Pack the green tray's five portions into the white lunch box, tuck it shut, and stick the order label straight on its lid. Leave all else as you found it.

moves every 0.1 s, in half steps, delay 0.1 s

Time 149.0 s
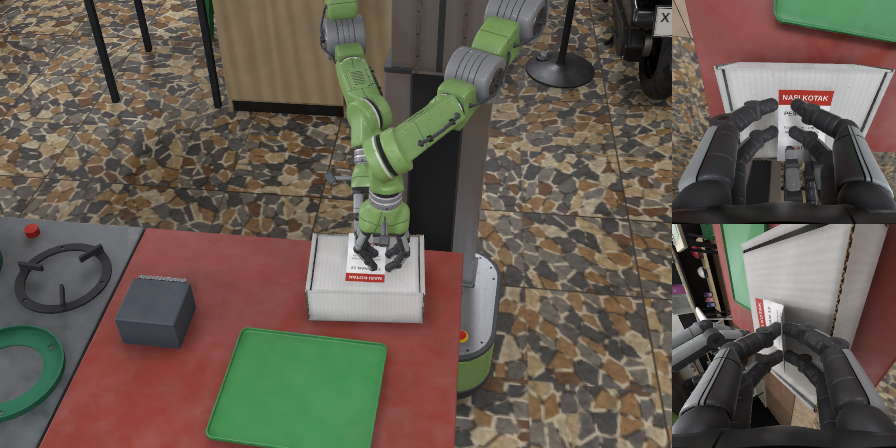C543 R503769530496568427504573568000t519493648i518506646m482506646r482493647e494723652 L509765512496600501400496507013t518514647i518486646m482486647r482514646e558703574

hold
hold
hold
hold
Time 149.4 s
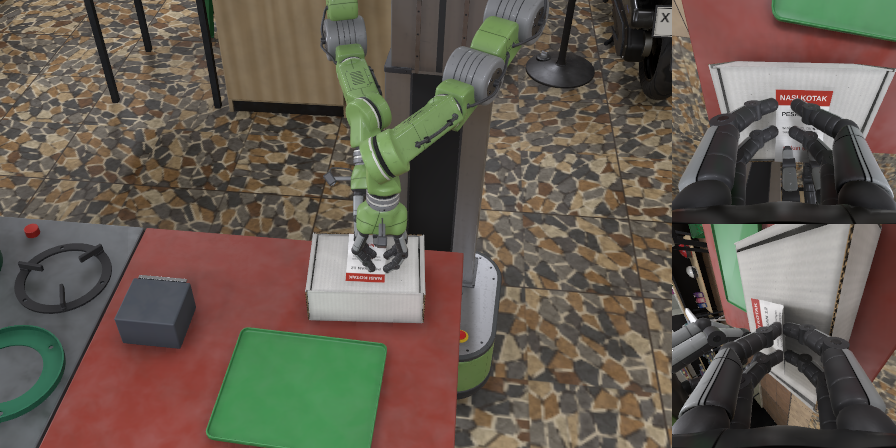C543 R503769530497571430504570571000t519493648i518506646m482506646r482493647e494723650 L509766512496600500400496507013t518514647i518486646m482486647r482514646e557703574

hold
L503498501
R503500501
L503498501
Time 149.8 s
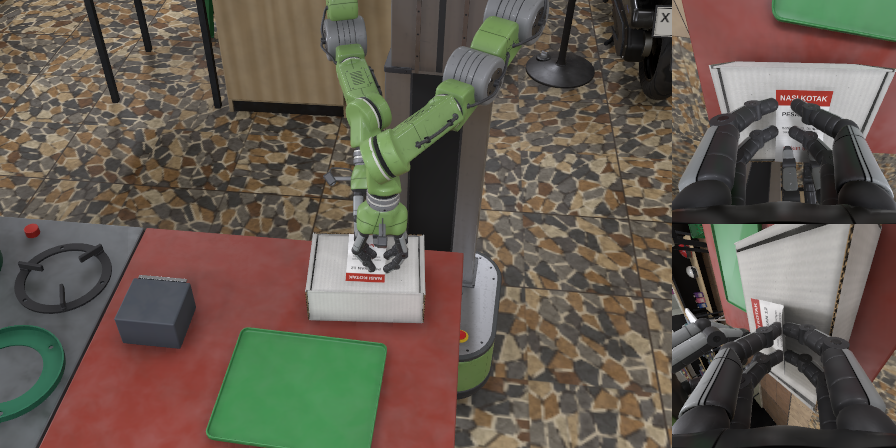C543 R503769530497571430504570571000t519493648i518506646m482506646r482493647e494723650 L509766512496600500400496507013t518514647i518486646m482486647r482514646e557703574

hold
hold
hold
L493506504499500498500
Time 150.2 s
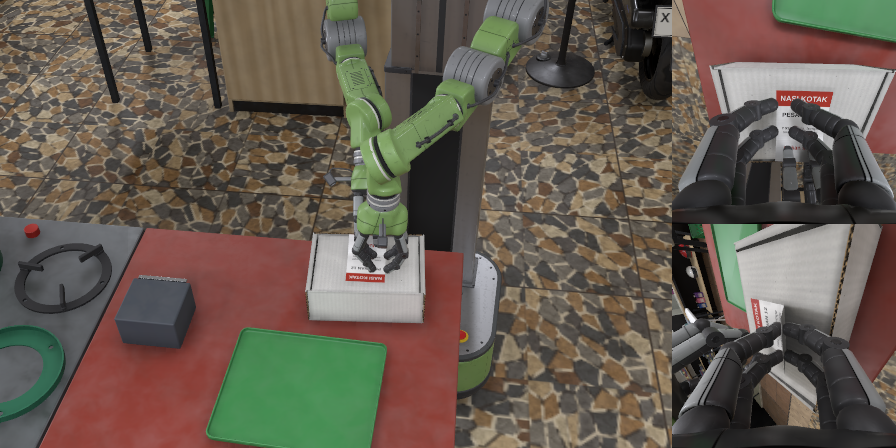C543 R503769529497571430504570571000t519493648i518506646m482506646r482493647e494723650 L509766512496600500400496507013t518514647i518486646m482486647r482514646e557703574

L485514507500500496500
L484518508500500496500
L486516504500500496500
L492516505
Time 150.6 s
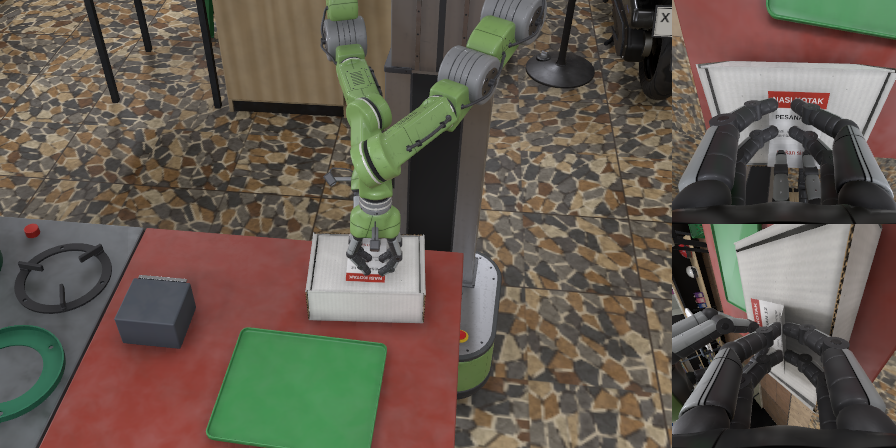C543 R504769529497571430504570571000t519493648i518506646m482506646r482493647e494723650 L506769513499600500400499507013t518514647i518486646m482486647r482514646e555702573

L498514501
L503514501
L504514502
Rt500502497i500500499m500500499r500501498 L504514502
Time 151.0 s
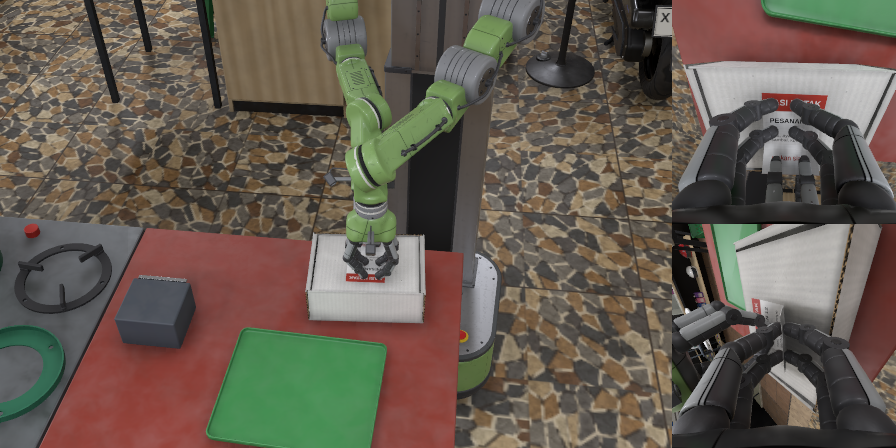C543 R504769530497571430504570571000t518493648i518506646m482506646r482493647e494723650 L505771513500600500400500507012t518514646i518486646m482486646r482514646e553702573

Rt500503495
Rt500503493i500499498m500499498r500502497 Li500500501r500501501
Rt500503494i500497498m500497497r500503497
Rt500502497r500502498 Lt501502501r500502501
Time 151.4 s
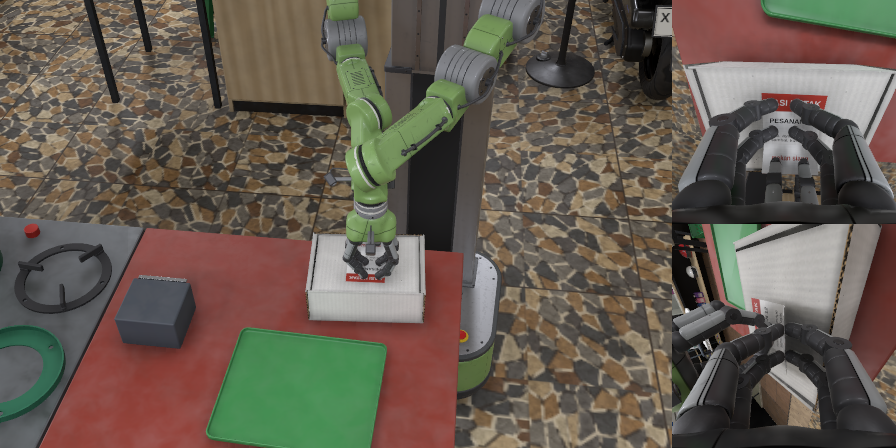C543 R504769530497571430504570571000t518494643i518508646m482508646r482494645e495723650 L505771512500600500400500507012t518514646i518486646m482486646r482513646e553702572

R500496500t500500502i500499500m500499500r500501500
Rt500499503i500500501m500501501r500499501 Lm500499501
R501496497t500498502i500501500m500502501r500498501
R501496497t500497502i500502500m500502501r500498501 Lt500502501
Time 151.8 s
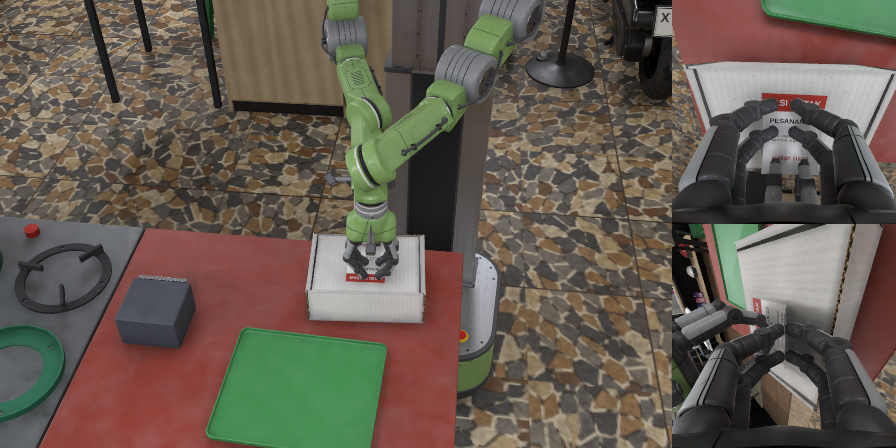C543 R504769529497571430504570571000t518494644i518509646m482508646r482493645e495723649 L505771512500600499400500507012t519514646i518486646m482486646r482514646e553702572

Rt500497500i500503499m500503500r500497500
R501496502t500495501i500505500m500506501r500495501 Lr500503501
R502490506t500495501i500506500r500494501 Li500499502
R500484512t500495502i500505500r500495501
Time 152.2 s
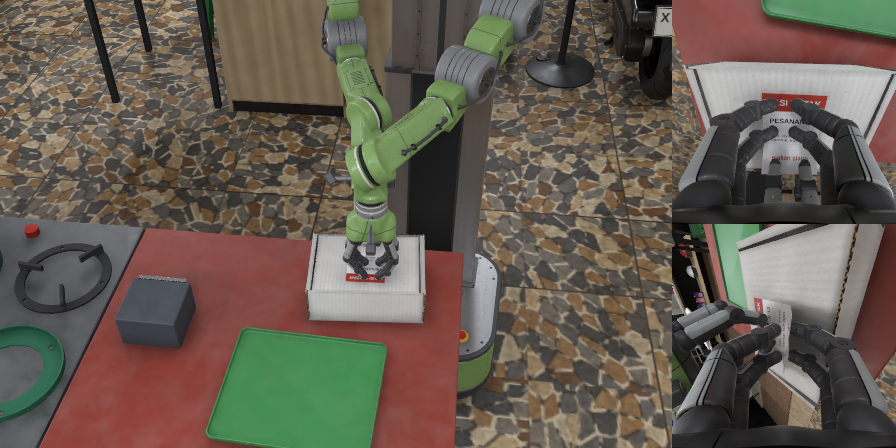C543 R504768529497571430504570571009t518489645i518514647m482512646r482489646e495723649 L505771512500600499400500507012t519514646i518486646m482486646r482514646e553702572

R501478516t500496501m500502500r500496501 L505514504t500503501
R501474523498500501500i500499498m500501500
R503470531492500503500i500496497
R502468537488502503500 Li500495502m500498501
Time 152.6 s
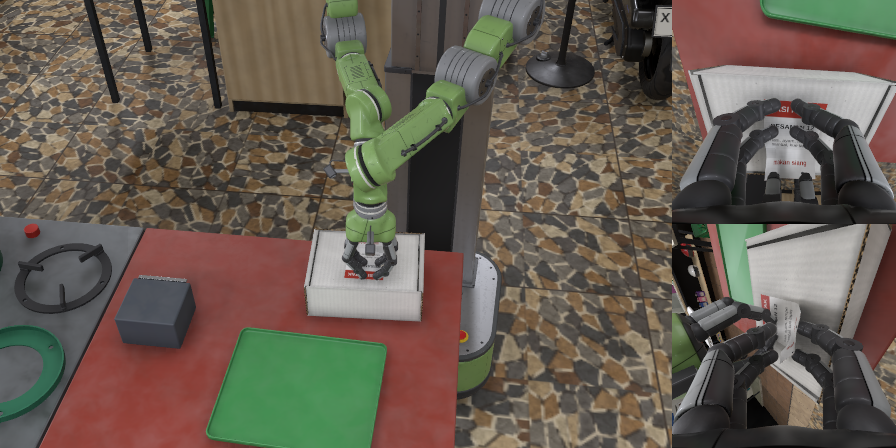C543 R504765532497570429504571570022t518485646i518523649m482517647r482485647e494722652 L504771512499600500400499507010t518515646i518489646m482486647r482515647e553702573

R500472533487502501500i500491495m500499499
R500476526488500500500i500489495 Li500494501
R501490516494500502500i500492497 Lt500500501m500497501
Lt500499501i500494502m500497501
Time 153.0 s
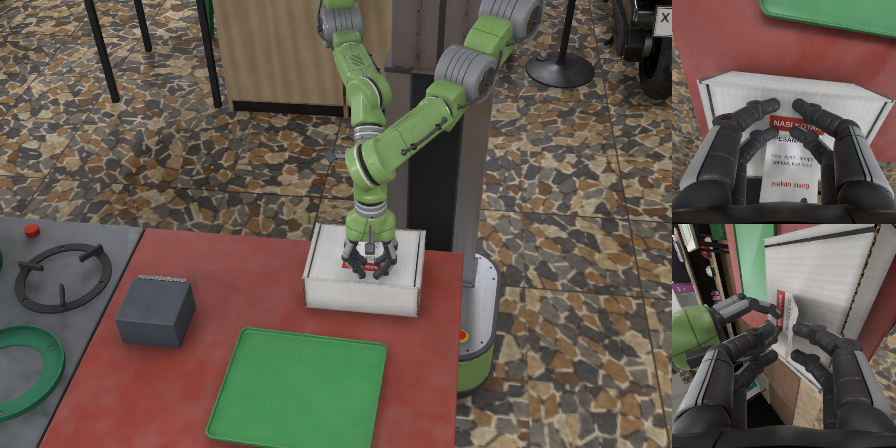C543 R504760538497563423503577563017t518484646i518517646m482516646r482484647e492721661 L504771513499600500400499507013t519516647i518487647m482486647r482515647e553702573

Ri500494498 Lt500499500
Li500495501m500497501r500501500
hold
R501498502 Lt500499500
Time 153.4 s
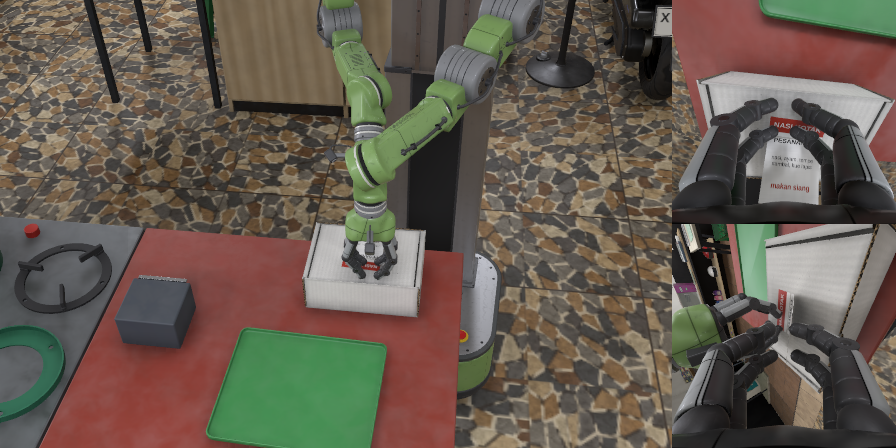C543 R504760538496563422503578563014t518484646i518514645m482515646r482484647e492721662 L504771513499600499400499507014t518515647i518485647m482486646r482515647e553702573

R501494509i500498499
R501490513i500499500
R502488515 Li500497502r500500501
R502490515
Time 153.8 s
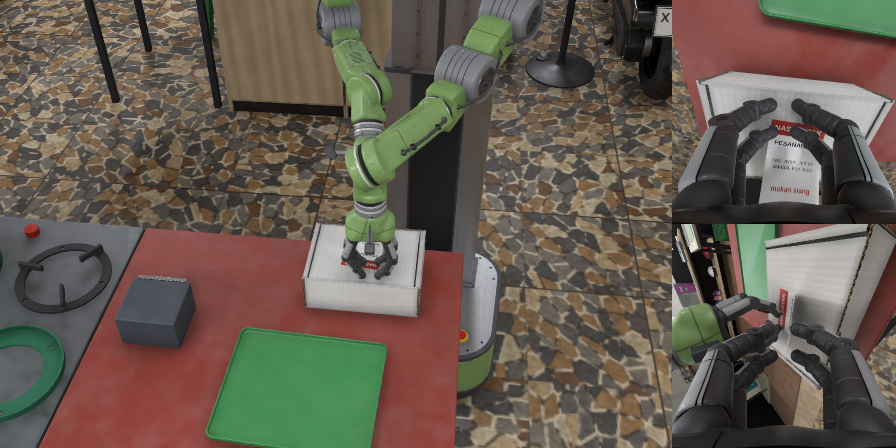C543 R504759539496563422503578563016t518484646i518516647m482515646r482484647e492720663 L504771513499600500400499507015t518515647i518484647m482486646r482515646e553702573

R501492513 Lt500499500
Lm500497502
Lt501498499i500497501
R501498502i500497499 Li500497501
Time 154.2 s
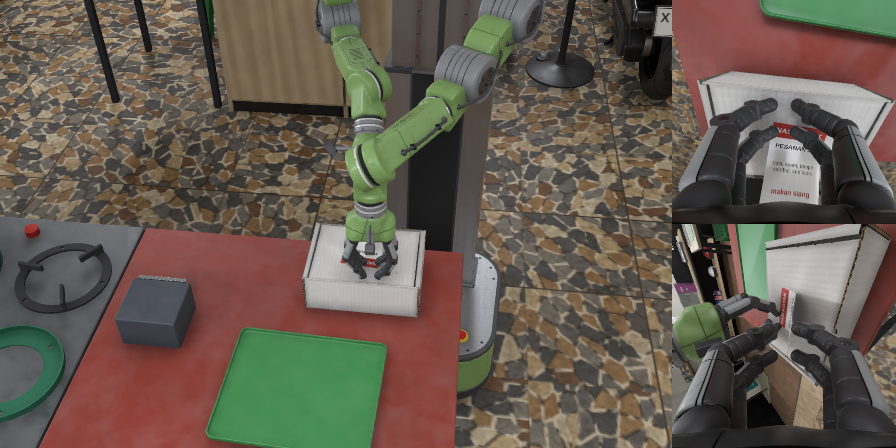C543 R504758541496563422503578563014t518484646i518515646m482515646r482484647e491719665 L504771512499600500400499507014t518515647i518485647m482485647r482515647e553702572

Ri500501500 Li500497501m500499500
Ri500502501 Lt500501500r500499499
hold
Ri500502501 Lr500499500
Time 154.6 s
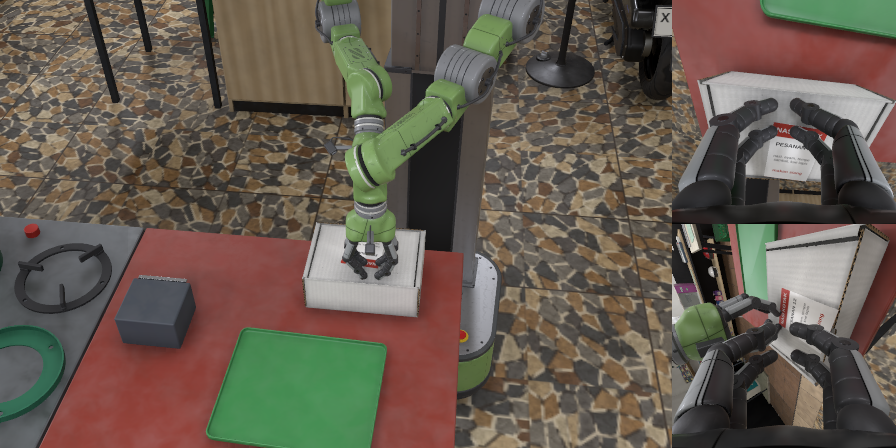C543 R504757541496563423503578563014t518484646i518515646m482515646r482484647e491719665 L505771512500600500400500507012t519514646i518485646m482485647r482515647e553702572

Li500497502m500499501r500499500
L507510503t499501501
L507500503
L505488504m500499501
L505478504
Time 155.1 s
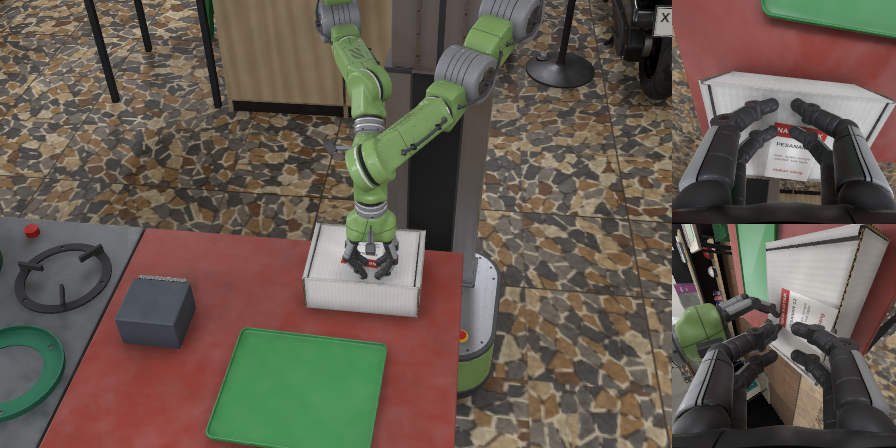C543 R504758541496563423503578563016t518484646i518516647m482515646r482484647e491719665 L505771512500600500400500507013t519515647i518486647m482485647r482514646e553702573

L504472502i500499500m500501499
Li500502499r500501500
L502494503
hold
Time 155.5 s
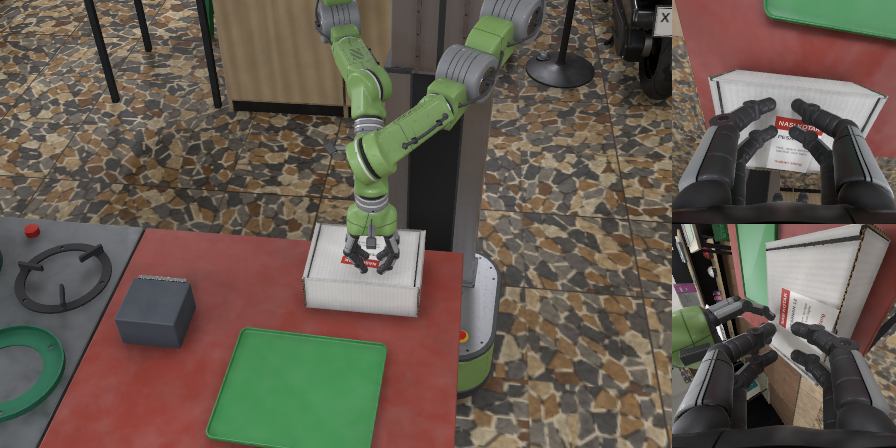C543 R504757541496563423503578563016t518484646i518516647m482515646r482484647e491719665 L505767513500600500400500507016t518515647i518484648m482485647r482514646e554701573

hold
hold
R490498506498506501500
R475494516497512502500 L500498504
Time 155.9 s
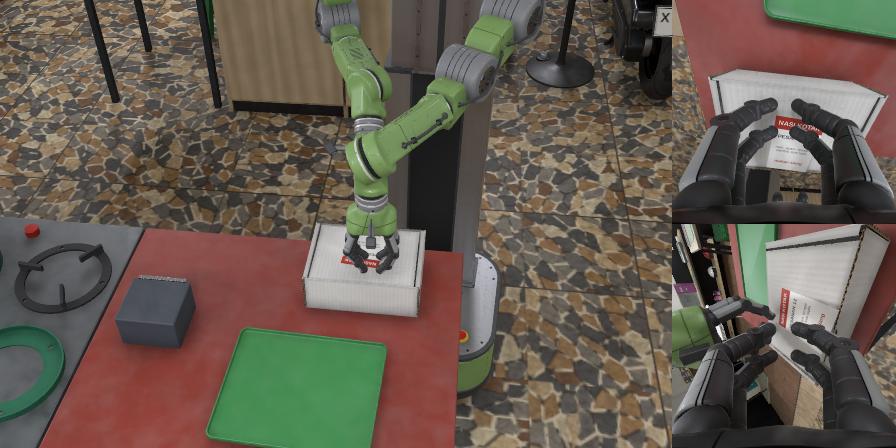C543 R504758541496563423503577563016t518484646i518516647m482515646r482484647e491719665 L505767513500600500400500507014t518515647i518485647m482486646r482515646e553701573

R455490526495520503500 L493498519498500501500
R439486534492526503500e498498534 L482500535499502503500
R428486539492532503500e500504538 L468502558499506506500e499510513
R422486541490534504500 L457504577499508506500
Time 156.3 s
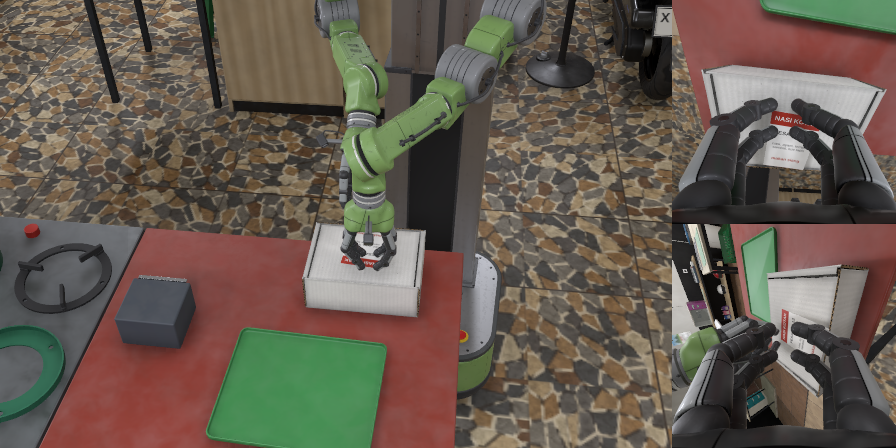C543 R495756545485560422510580560016t518484646i518516647m482515646r482484647e490718670 L503767516499600500400499507014t518515647i518485647m482486646r482515646e554703575

R419484540489536505500e507504533 L451502586497508507500e499508529
R420486542490536504500e509506530 L452506585497506507500
R424484537492534505500 L460504568499506506500
R432486531492530505500 L474506548500504504500
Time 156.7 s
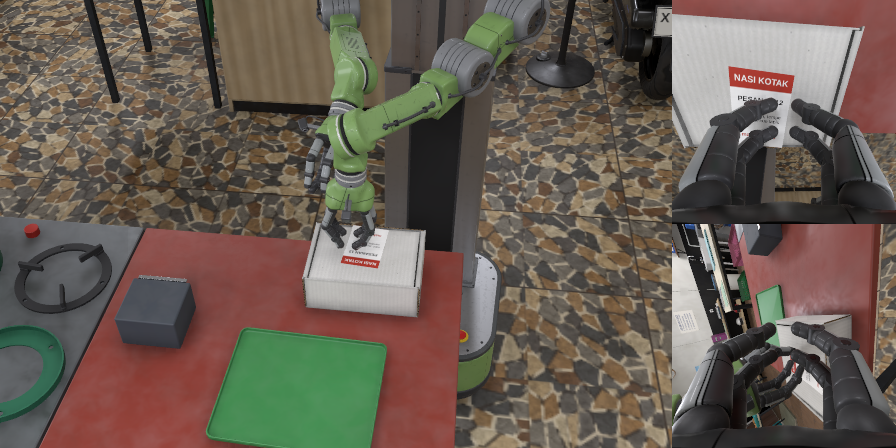C543 R477753554465555424522584550016t518484646i518516647m482516646r482484647e492719678 L493768533495600498401495513014t518515647i518485647m482486646r482515646e553706586

R451490524493522504500 L486508526
R468492516497516502500 L495514515
R484494508 L499516506
R495498503498504501500 L501514502
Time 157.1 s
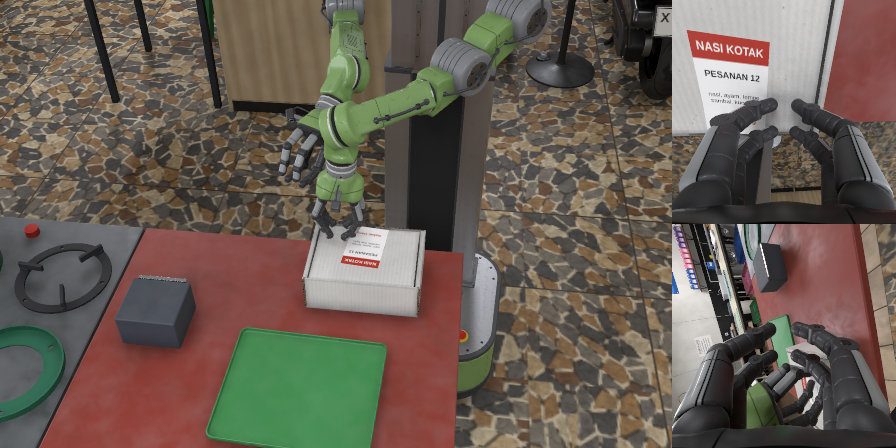C543 R465751559452551429528586542016t518484646i518516647m482516646r482484647e495718681 L489770540493600498401493515014t518515647i518485647m482486646r482515646e553708589

L503506501
L504504502
hold
L504504502500502500500
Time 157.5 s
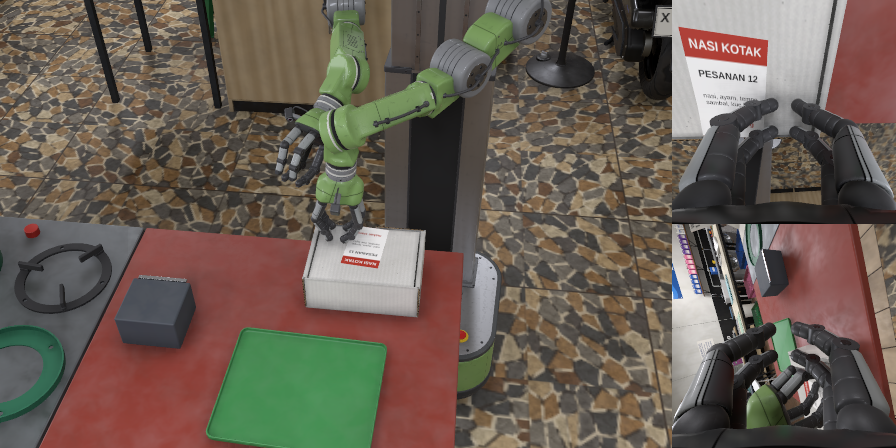C543 R465750560450550429529586541016t518484646i518516647m482516646r482484647e495718681 L488772540493600498401493515013t518515647i518486646m482486646r482515646e553708589

hold
hold
L506502498
L511502495m500499501
L513502491
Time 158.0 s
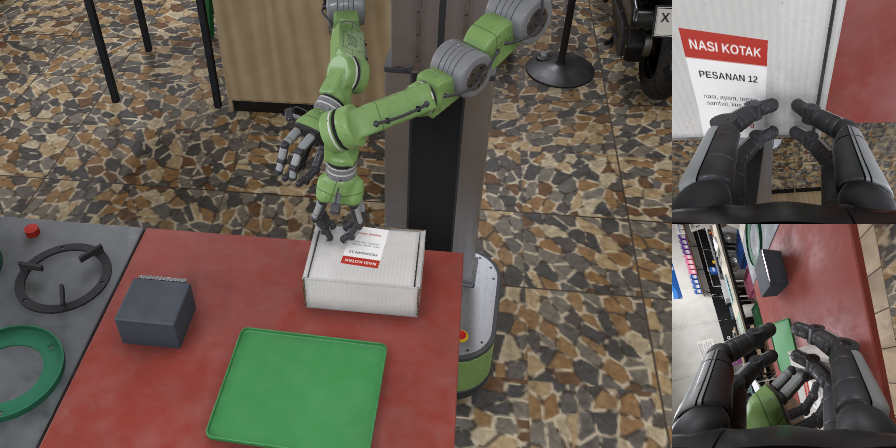C543 R464750560450550429529586541016t518484646i518516647m482516646r482484647e495718681 L489772540493600498401493515013t518515647i518486646m482486646r482515646e553709589

L512502490i500498501
L510502489
L510502489i500497501
L511502488m500497501
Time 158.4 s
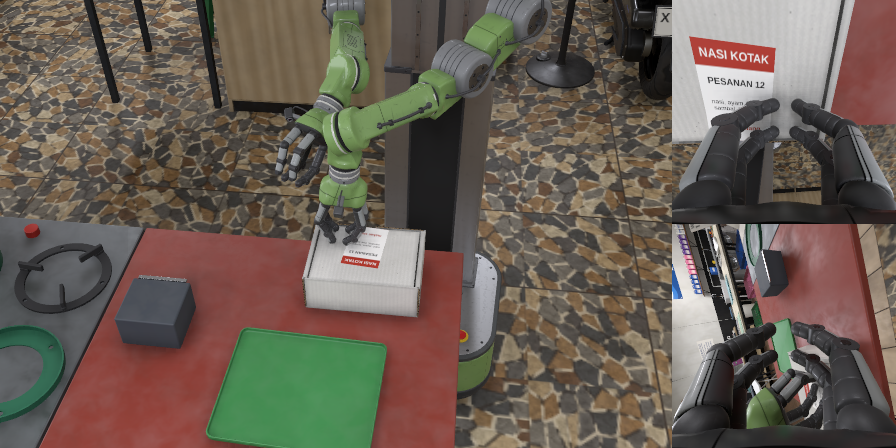C543 R464750560450550429529586541016t518484646i518516647m482516646r482484647e495718681 L490772538493600498401493515012t518515647i518487646m482487646r482515646e554708588

L511502488i500496501
L512502490
L511502491m500495502
hold
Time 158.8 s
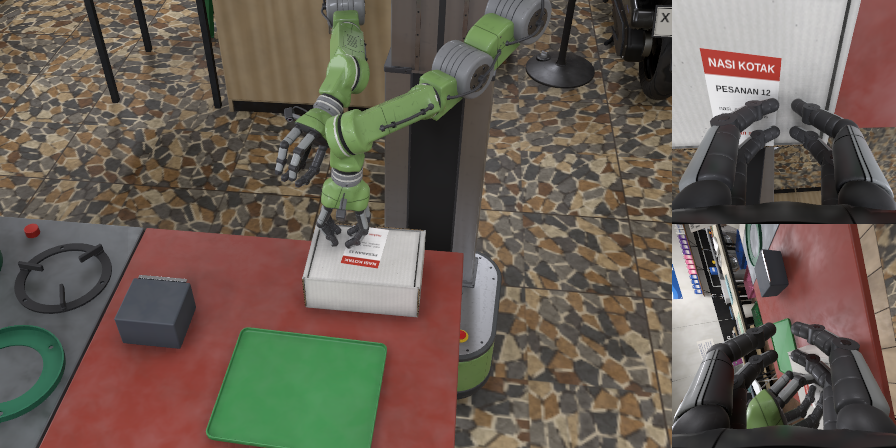C543 R464750560450550429529586541016t518484646i518516647m482516646r482484647e495718681 L491772535493600498401493515013t518515647i518486646m482488646r482515646e554708587

Li500497501
Lm500494502
hold
L507502500
L510498501i500498501m500493502
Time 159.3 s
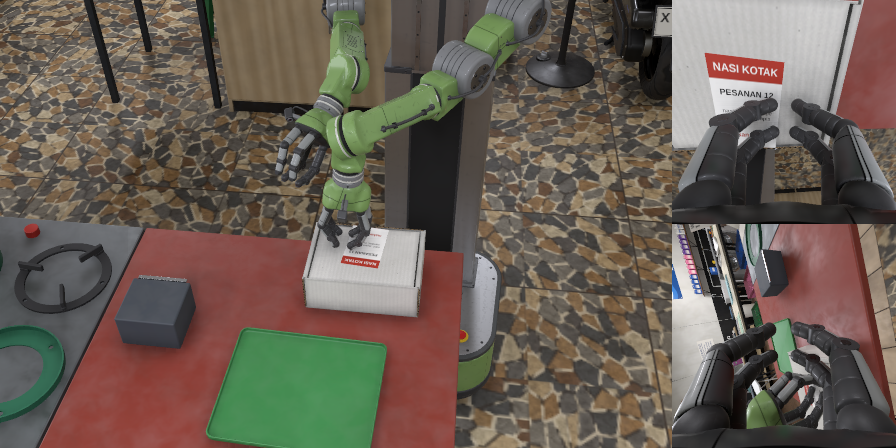C543 R464750560450550429529586541016t518484646i518516647m482516646r482484647e495718681 L492772534493600498401493515014t518515647i518485646m482487646r482515646e554708587

L514492503
L534492509497508492500i500501500m500495502
L551496513496516486500m500499500
L538510511498514489500i500502499m500503499
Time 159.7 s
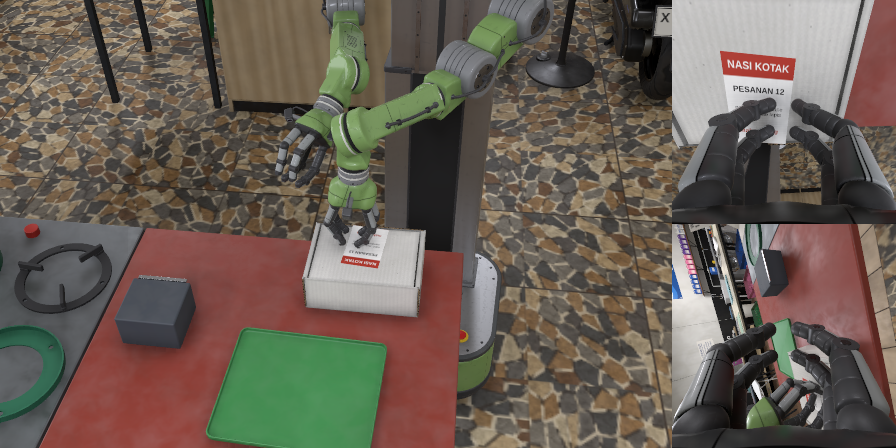C543 R464751559450550429529586541016t518484646i518516647m482516646r482484647e495718681 L497771535496600498402497519015t518515647i518484647m482481648r482515646e556708588

L516522506m500505498
R501498502 L506518501m500504499
L503512501t500499500m500503500
L502502499m500503500r500500501
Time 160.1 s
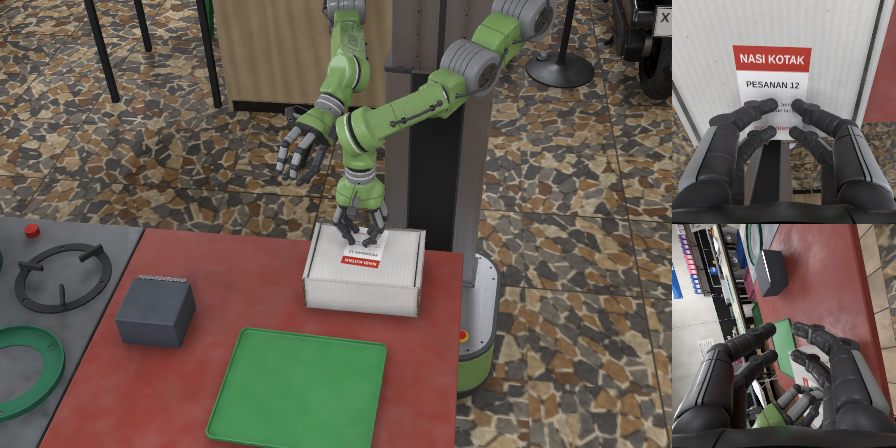C543 R465750560450550429529587541016t518484646i518516647m482516646r482484647e495718681 L500772536499600497403500524014t518515647i518485646m482484646r482514646e558709590

L501490490t500499499
L493486464
L488492444
L491508456m500499500
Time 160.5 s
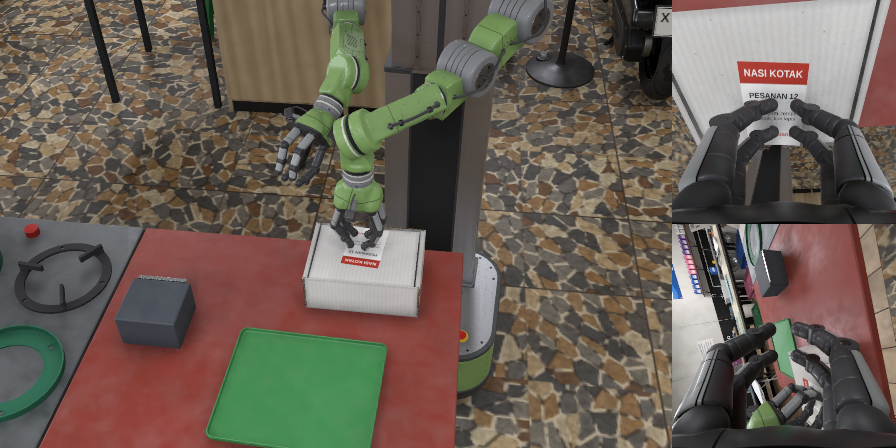C543 R464750560450550429529586541016t518484646i518516647m482516646r482484647e495718681 L499770531499600497403500524013t518514646i518485646m482486646r482515647e556708587

L497520481
L502516496
L505512504t500501501i500500501
L507500503m500499501r500502501
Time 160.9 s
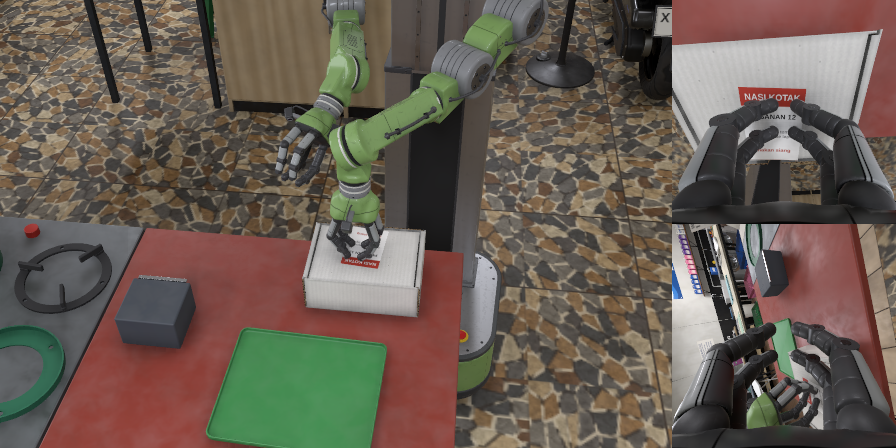C543 R464750560450550429529587541016t518484646i518516647m482516646r482484647e495718681 L497772526499600497403500523012t518514646i518486646m482486646r482513646e553705582

L511490502t500499500i500502500m500502500r500497500
L526488496t500494498i500508497m500508497r500492497
L539492494t501500500i500499500m500499500r500501500
L534508497t500502501m500498501
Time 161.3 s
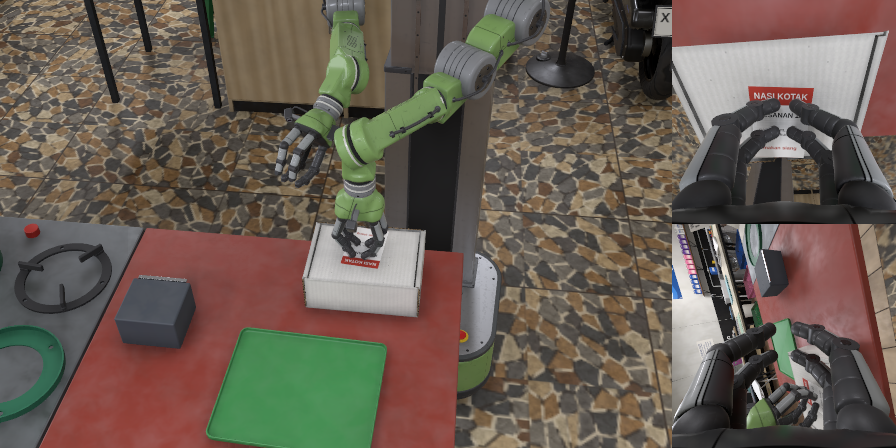C543 R464750559450550429529586541016t518484646i518516647m482516646r482484647e495718681 L501770525499600497403500524006t518511646i518490645m482490645r482509645e554705583

L517522501i500495502
L506518501m500498501
L503512501
L503500505t500501500m500498501
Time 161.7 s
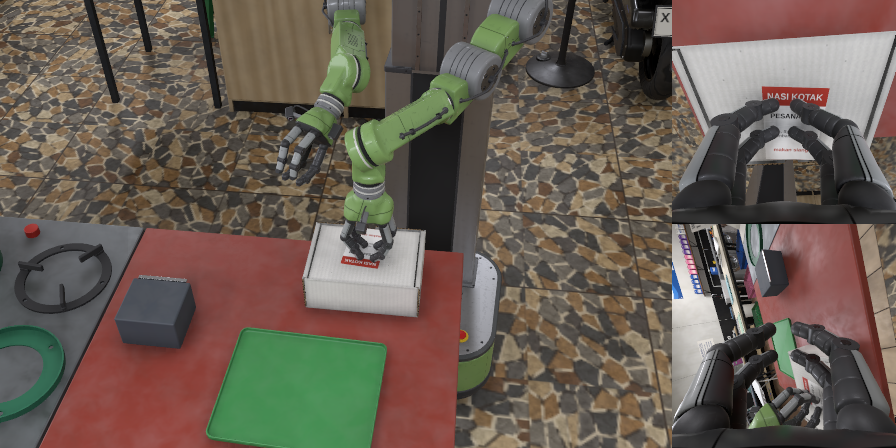C543 R465750560450550429529587541016t518484646i518516647m482516646r482484647e495718681 L504772525499600497403499523011t518514646i518487646m482487646r482513646e557707583

L505490511i500498501r500502501
L511488536m500498501
L514494560m500499500
L515512552
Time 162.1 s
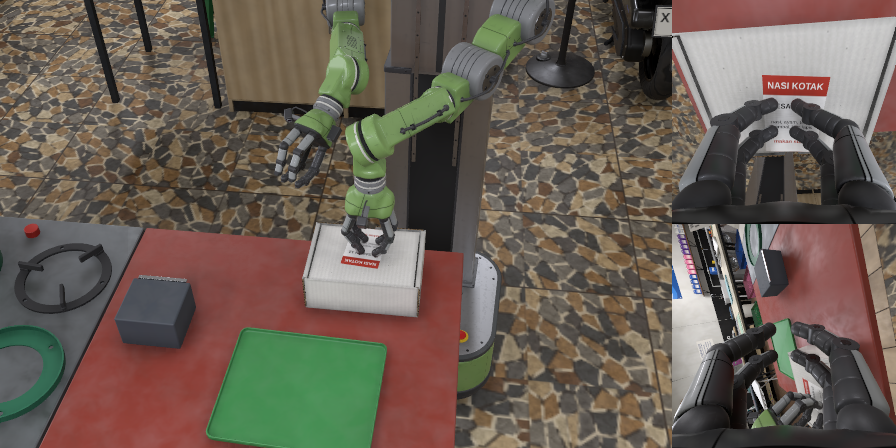C543 R464750559450550429529586541016t518484646i518516647m482516646r482484647e495718681 L505771531499600497403500524013t518515646i518485647m482485647r482515647e560709589

L508522528
L503518508
Li500500499r500500501
Li500501500m500500501r500501500
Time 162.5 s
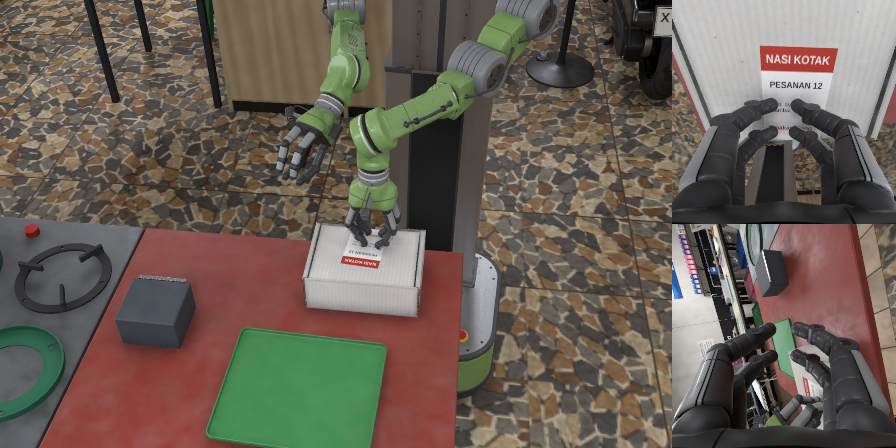C543 R465750560450550429529587541016t518484646i518516647m482516646r482484647e495718681 L506772534499600496403500523013t518515646i518485646m482485646r482514646e561711591

hold
Lm500501501
Lr500501501
R502498499t500497500i500503500m500504500r500497500 L502512503t500503500i500496500m500497501r500505501
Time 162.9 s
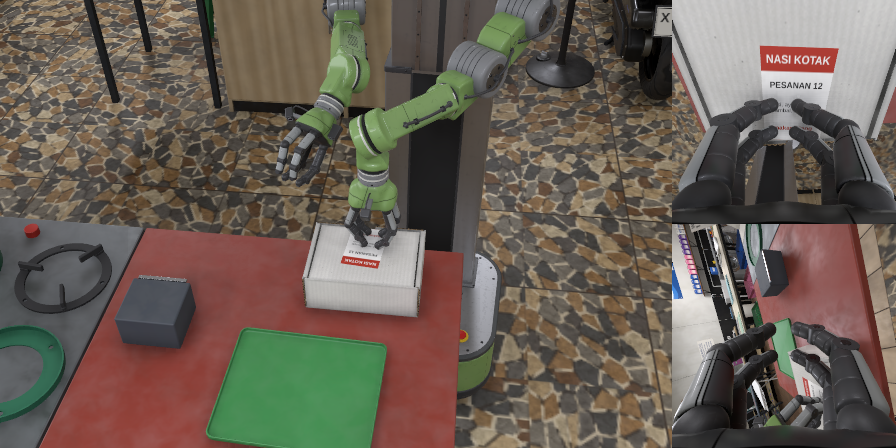C543 R465750560450550429529587541016t518484646i518516647m482516646r482484647e495718681 L506772534499600497403500523013t518515646i518486646m482485646r482514646e561711590

R502484499t500491500i500509500m500509500r500491500 L502502503t500510500i500489500m500489501r500511501
R500470500t500486501i500514500m500514501r500486500 L502490503t500518500i500481500m500481501r500519500
R500464500t500483500i500517500m500517500r500482500 L506474501500498500500t500523500i500477500m500473500r500527500
R501466502t500482500i500519500m500519500r500481500 L512460500500494500500t500518500i500481500m500478499r500522499
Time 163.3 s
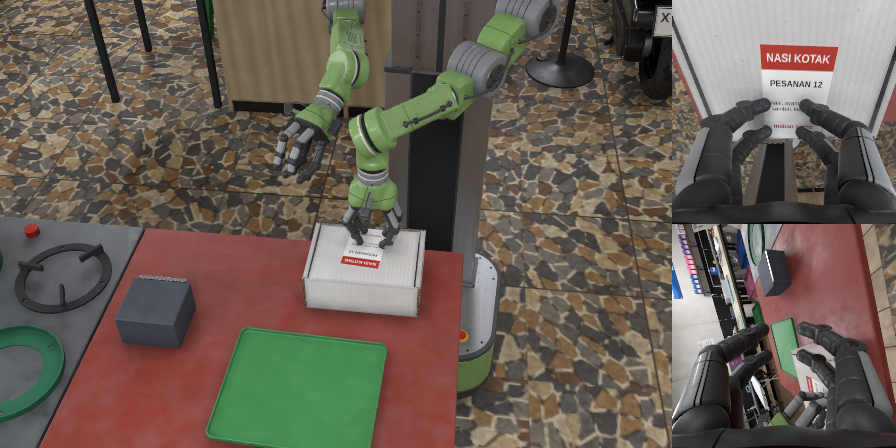C543 R464746560450550429529586541036t518474647i518525647m482525647r482475647e495718681 L506771535499600497403500523038t518528647i518474646m482474647r482526647e562710591

R504478502t500486500i500515500m500515500r500485500 L525444498503490501500t500512500i500486500m500486499r500513500
L540428496506488501500t500505500i500493500m500495500
L563430491505490504500
L581442489503494505500
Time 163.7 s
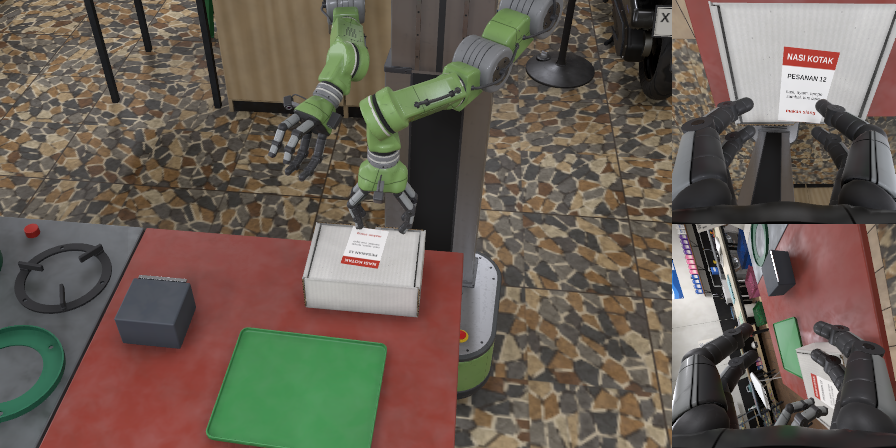C543 R465743560450550429529586541068t518458647i518542647m482542647r482458647e495717681 L512758534498600499401498516069t518543647i518458646m482457646r482543647e564707591

L594452487503498505500
R502498503 L598458487503500508500
L594464487502500506500
L585470491503500505500
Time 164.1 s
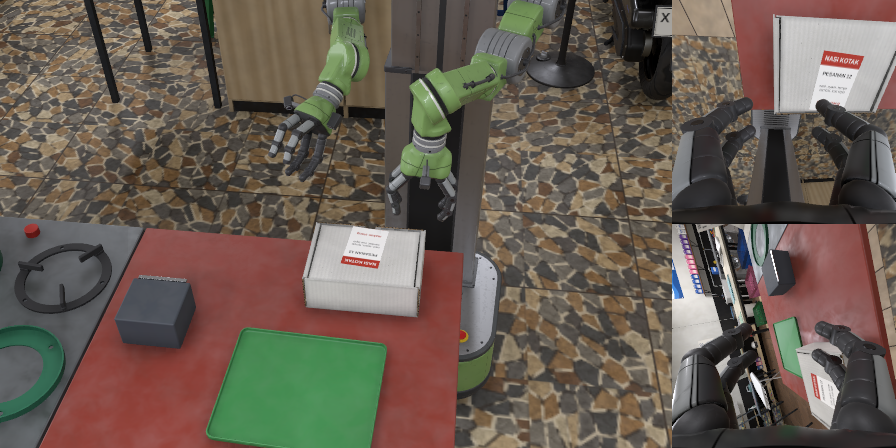C543 R465743560451550429529586541069t518457647i518543647m482542647r482458647e495717681 L532748531492600500401492515070t518543647i518457646m482457647r482544647e574705594

L564476492502500503500
L543484494501500502500
L522492498
hold
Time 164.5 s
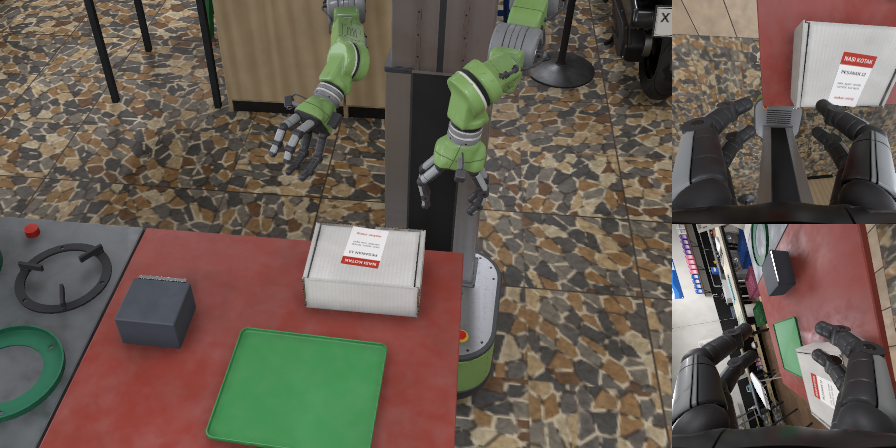C543 R465743560450550429529586541069t518457647i518543647m482542647r482458647e495717681 L543744529489599501402489515070t518543647i518457646m482457647r482544647e580703596

hold
hold
hold
hold
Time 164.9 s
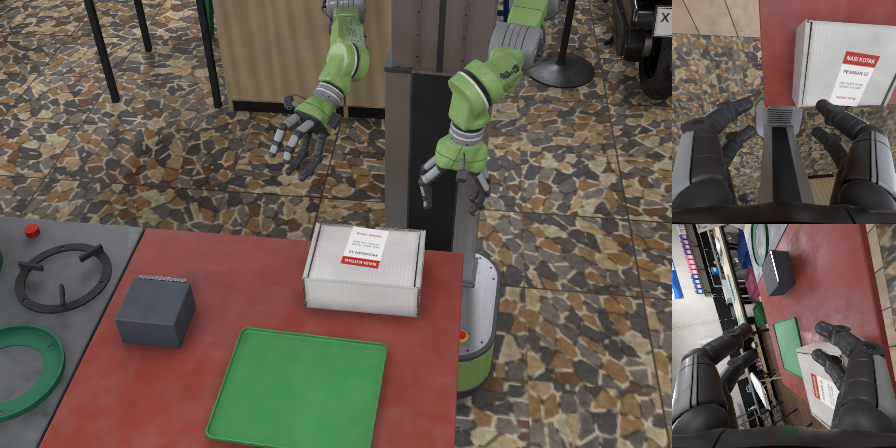C543 R465743560450550429529586541069t518457647i518543647m482542647r482458647e495717681 L544744529490599501402490515070t518543647i518457646m482457647r482544647e581702596

hold
hold
hold
hold
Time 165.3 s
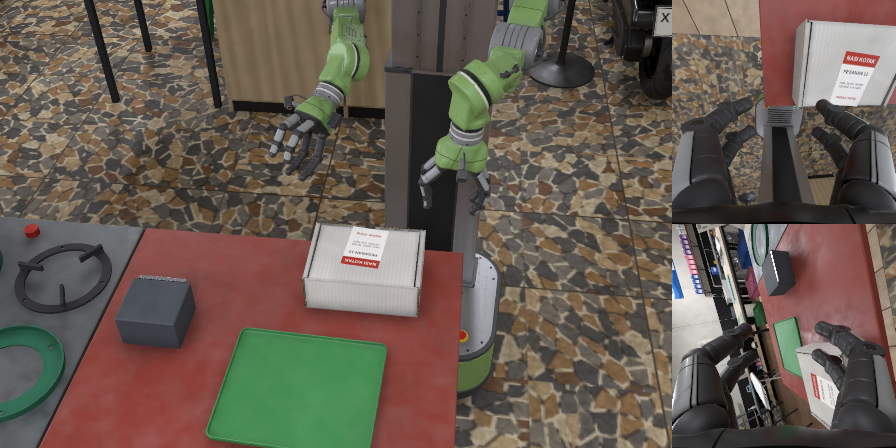C543 R465743560450550429529586541069t518457647i518543647m482542647r482458647e495717681 L544744529490599501402490515070t518543647i518457646m482457647r482544647e581702596

hold
hold
hold
hold
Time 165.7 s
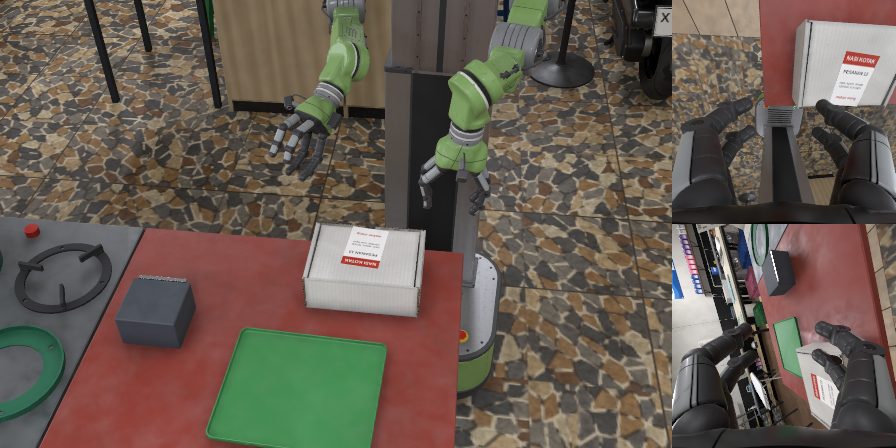C543 R465743560450550429529586541069t518457647i518543647m482542647r482458647e495717681 L544744529490599501402490515070t518543647i518457646m482457647r482544647e581702596

done
